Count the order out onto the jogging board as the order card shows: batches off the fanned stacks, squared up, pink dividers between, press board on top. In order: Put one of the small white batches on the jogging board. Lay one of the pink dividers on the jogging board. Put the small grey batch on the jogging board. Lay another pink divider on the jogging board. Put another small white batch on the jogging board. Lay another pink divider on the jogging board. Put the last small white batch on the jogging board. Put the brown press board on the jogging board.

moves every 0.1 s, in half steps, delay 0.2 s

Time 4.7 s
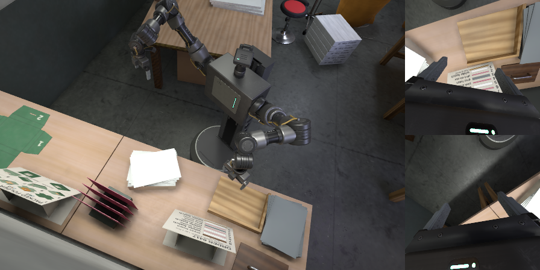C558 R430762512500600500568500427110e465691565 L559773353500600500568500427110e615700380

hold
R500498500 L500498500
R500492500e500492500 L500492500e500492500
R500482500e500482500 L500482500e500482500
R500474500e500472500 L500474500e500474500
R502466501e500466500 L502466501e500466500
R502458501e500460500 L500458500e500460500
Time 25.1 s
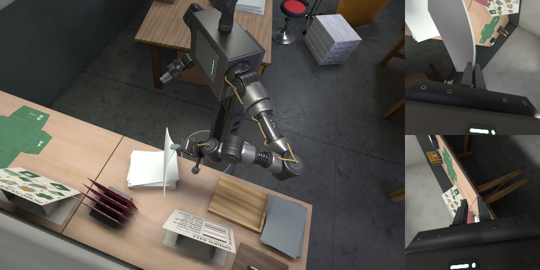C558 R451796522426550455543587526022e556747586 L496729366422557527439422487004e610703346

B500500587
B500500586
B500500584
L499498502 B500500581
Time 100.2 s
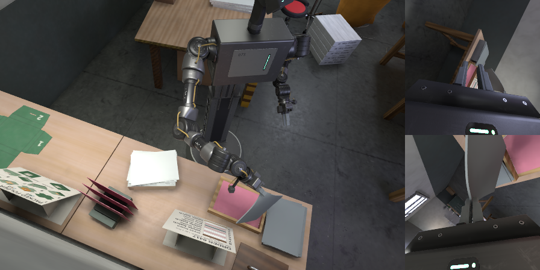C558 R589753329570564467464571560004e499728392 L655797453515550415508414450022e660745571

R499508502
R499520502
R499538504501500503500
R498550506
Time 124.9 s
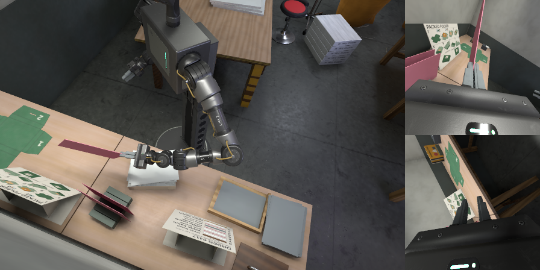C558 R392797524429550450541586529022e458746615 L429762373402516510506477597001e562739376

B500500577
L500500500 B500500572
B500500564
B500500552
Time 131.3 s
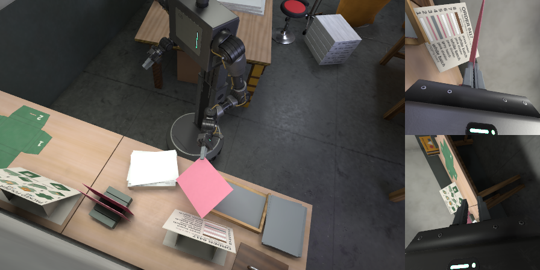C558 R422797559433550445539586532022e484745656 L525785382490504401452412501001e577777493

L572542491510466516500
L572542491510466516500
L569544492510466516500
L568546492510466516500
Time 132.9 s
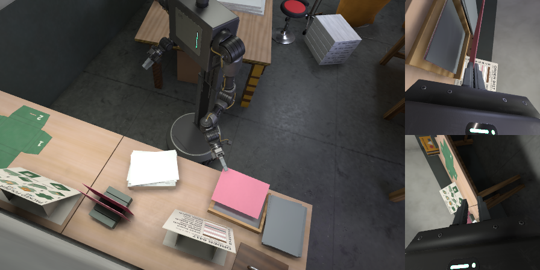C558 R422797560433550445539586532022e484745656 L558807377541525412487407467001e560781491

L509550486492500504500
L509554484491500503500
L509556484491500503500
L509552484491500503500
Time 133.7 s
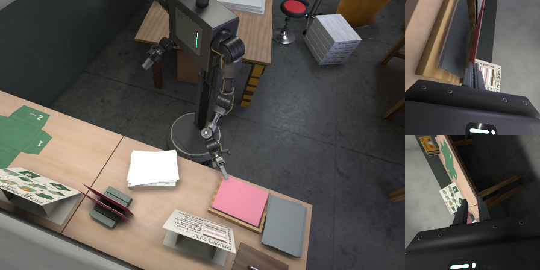C558 R422797559433550445539586532022e484745656 L562826371539517410491403478001e556781482

L504516495
L501508496
L501504498
hold
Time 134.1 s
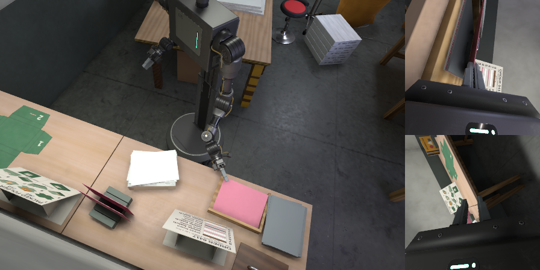C558 R422797559433550445539586532022e484745656 L562829370539516409491403479001e554781479

hold
hold
L500498500498500499525
hold
hold
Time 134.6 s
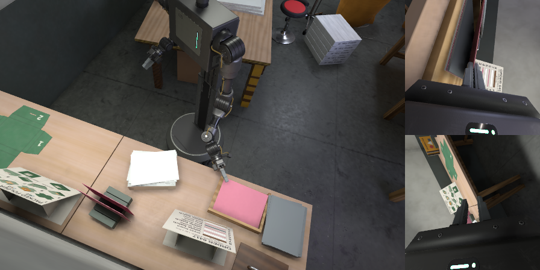C558 R422797560433550445539586532022e484745656 L562830370539516409491403479001e554781479

hold
hold
hold
L500502500504500501508
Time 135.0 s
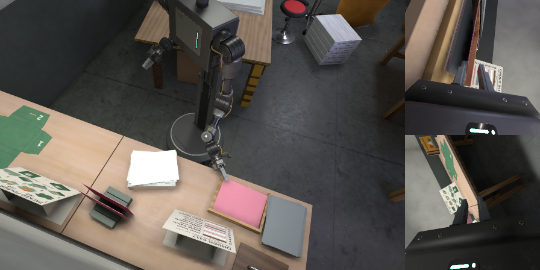C558 R422797560433550445539586532022e484745656 L562829370539515409491403480026e554781479

L500502500505500504500
L503504499510498509500
L506508495517498514500
L504508493521498519500
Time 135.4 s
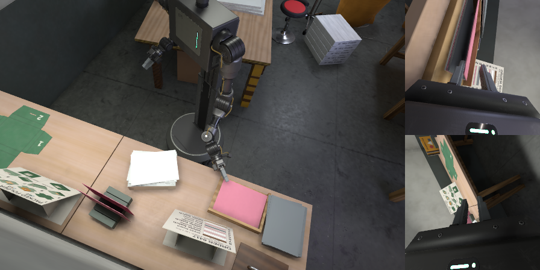C558 R422797559433550445539586532022e484745656 L562830370539518410493403477034e555781480

L504508493523496520500
L504510495525496522500
L504510495525496522500
L504510495523498522500
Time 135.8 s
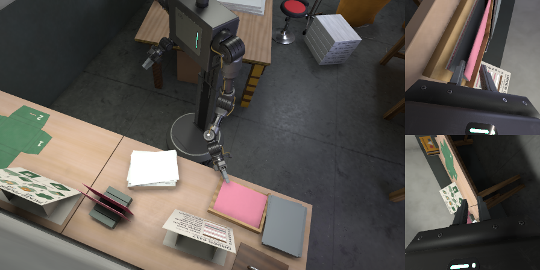C558 R422797560433550445539587532022e484745656 L563832369538536415506407463034e558781481

L504508495521498519500
L502506501519498514500
L498502508512498510500
L493502517506498506500
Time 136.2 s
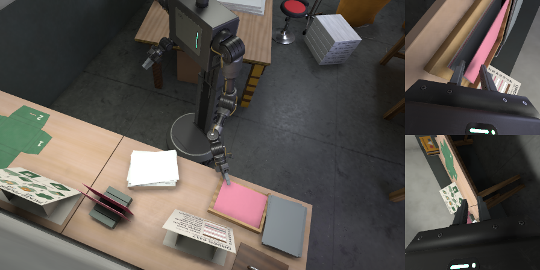C558 R422797560433550445539587532022e484745656 L564833368533554423519416449034e561781480

L488500526
L486498531
L486492533
L486480531
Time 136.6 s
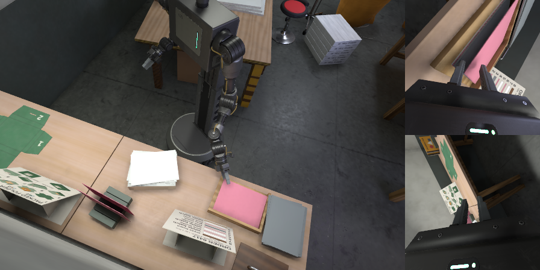C558 R422797559433550445539586532022e484745656 L562834372531559425523419446034e561781484

L489460530
L490440526
L489428522
L492432519
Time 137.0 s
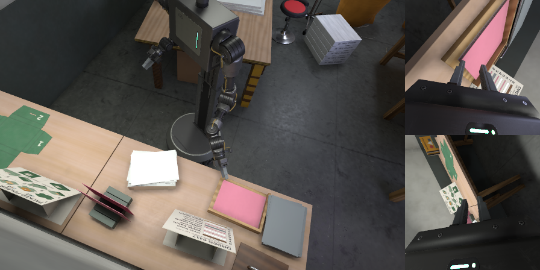C558 R422797559433550445539586532022e484745656 L560828378531559425523419446034e561781490

L496450511
L498472506
hold
L498498499
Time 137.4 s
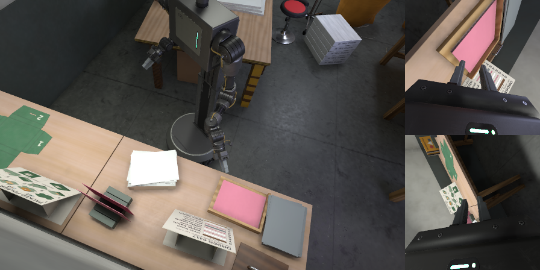C558 R422797560433550445539587532022e484745656 L558816382531559425523419446034e560781492

hold
hold
L493490496498504499488
L483478488496510501500
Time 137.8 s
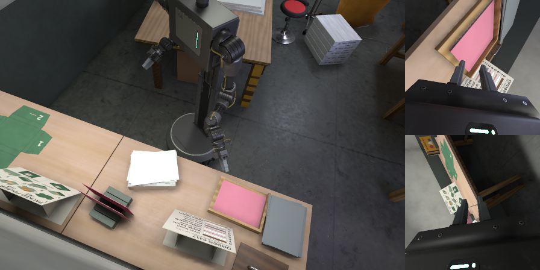C558 R422797559433550445539586532022e484745656 L558815382532559425523419446034e560781492

L462458482493518502500
L444440478489524503500
L433428481487528502500
L426426488486532504500
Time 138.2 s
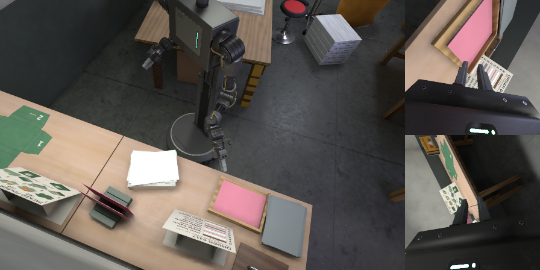C558 R422797559433550445539586532022e484745656 L551808378523555420518417448022e562781492

L426428494486530504500
L432432498486528504500
L447448496489520503500
L466466496493514502500
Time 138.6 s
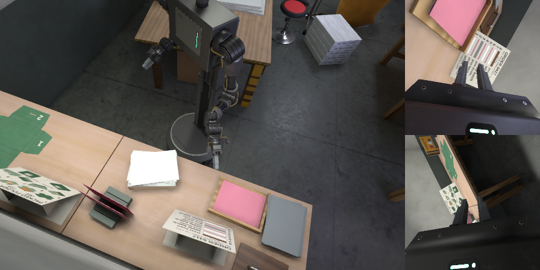C558 R422797560433550445539587532022e484745656 L538795377506549413510413452022e565780491

L482484497
L494494500497502501500
hold
hold
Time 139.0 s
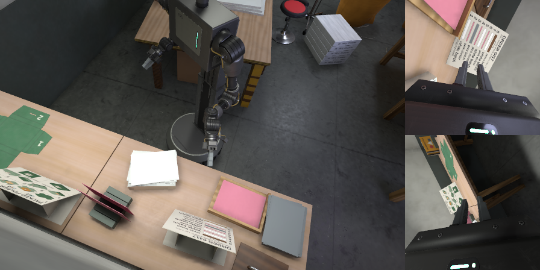C558 R422797559433550445539586532022e484745656 L532789376498545411507411455022e566780490

hold
B504500504
B515500515
B530501531
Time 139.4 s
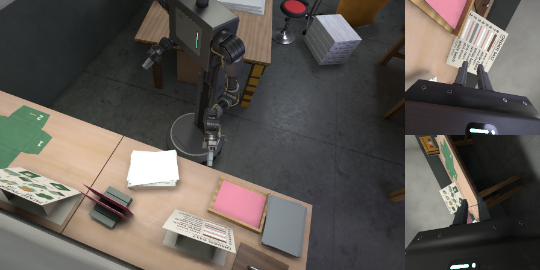C558 R422797560433550445539587532022e483745656 L532788377498544410508411456022e566780490

L495504494 B544502547
R491504489 L495506490 B554503557
L498504493 B560503562
B559503560
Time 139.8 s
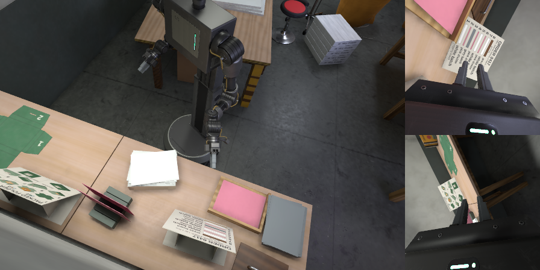C558 R409797537440550437535587536022e458745640 L540788368509544411513411457022e560780485

B554503555
B543502544
B528501528
L501496504
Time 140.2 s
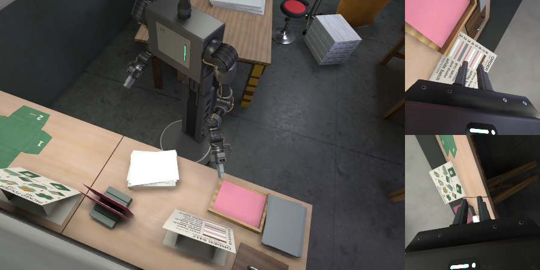C558 R396797506450550429529586541022e429746614 L551789358522544413519411459022e554780477

R503496509 L500494506 B502501493
B499501477
R502498507 B500501462
L495502496 B500500450
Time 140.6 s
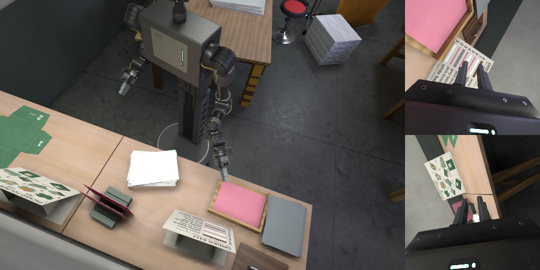C558 R394797501451550428529586541022e427745612 L551788356523544413520411460022e551780474

R497502497 B500501438
L497502497 B500501429
B500501424
L501498504500502500500 B500500422
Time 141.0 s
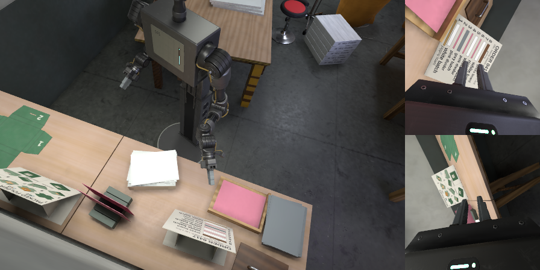C558 R393797516441550437535586537022e444745622 L526789348510544411513411457022e543780465

B500500423
L499500497 B500500426
B500500433
B500500442
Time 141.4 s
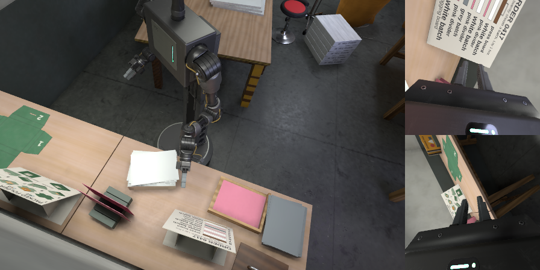C558 R396797538429550451542587528022e469745630 L489788346489544411503411455022e532780455

B500500455
L504500501 B500501468
B500501483
R499500497 L503500497500498500500
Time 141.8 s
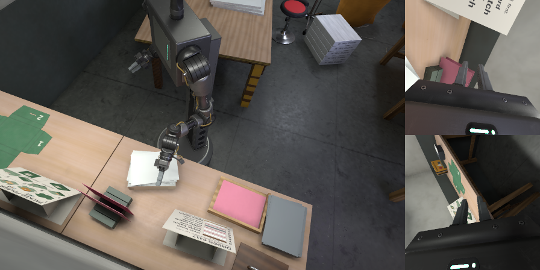C558 R401797553422550462545587521022e485745632 L463788349476544414496411455022e524780450

L503500499
hold
R500500500
L500500500
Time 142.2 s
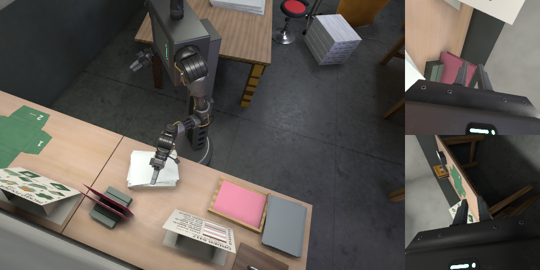C558 R401797554421550464546586521022e486745632 L460789349475544414496411455022e523780450

hold
hold
hold
hold
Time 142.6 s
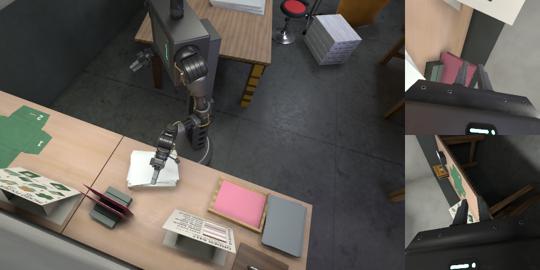C558 R401797554421550464546586521022e486745632 L460789349475544414496411455022e523780450

hold
L503502503500504500500
L508508507498510499500
L517516512496520501500
L522522517493528502500
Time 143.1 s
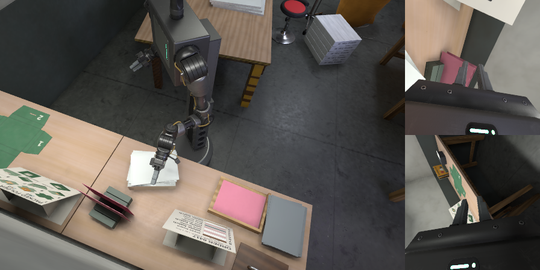C558 R401797554421550464546586521022e486745632 L461789349474544414495411455022e527779450

L528528519493534502500
L528532519495538503500
L524534516495540503500
L524534511495540503500
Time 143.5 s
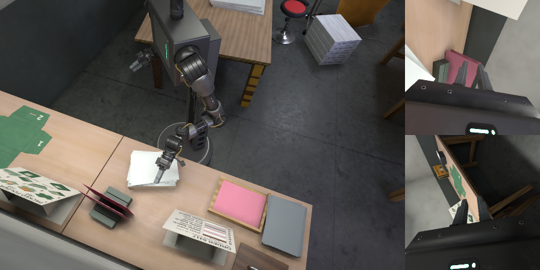C558 R402797554421550464546587521022e486745632 L465793353458540419488409461022e551769444

L522534509497540501500
L521532506497538501500
L522530505497540501500
L522528503497540501500
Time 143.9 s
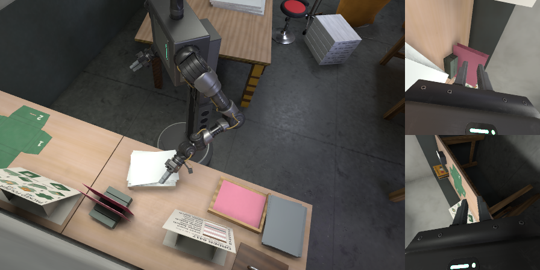C558 R401797554421550464546587521022e486745632 L470800355437538432479408468022e567757434

L522526503497540501500
L520524502498538499500
L520520502498538499500
L520518502498538499500
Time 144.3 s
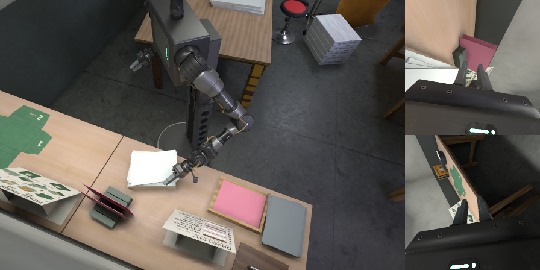C558 R401797554421550464546587521022e486745632 L474806356420535451473407476022e573748422

L522516505498538499500
L522514505499540497500
L523510507497540497500
L523508507497538495500
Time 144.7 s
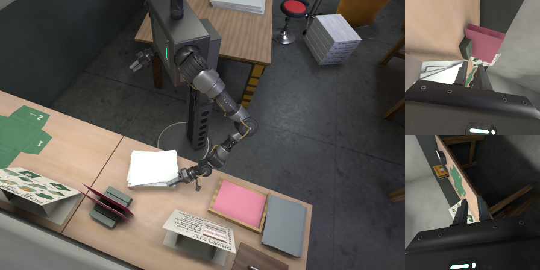C558 R401797554421550464546587521022e486745632 L479809356410535473467406486022e573740410

L522506511499538496500
L522502511499540496500
L521502513497540495500
L523500513498538493500
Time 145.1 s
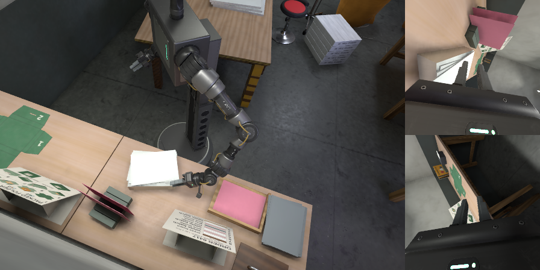C558 R401797554421550464546587521022e486745632 L483811358407538498463407497022e570733397

L522498515498538493500
L524498518496538492500
L523498520496538492500
L521496519496538492500
